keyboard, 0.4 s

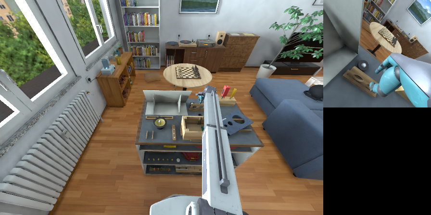R 360 732 860, 1 100 -1, 2 1 100, 13, tips 15 25 122, 15 69 123, 6 37 87, -8 31 78, -19 32 71. Base. Camera 879, 0 69 73, 100 0 0

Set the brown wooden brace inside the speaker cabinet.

> d2 f33 w1 e1 x6 thumb 0 2 0 index 0 -1 0 middle 0 -1 -1 ring 0 0 -1
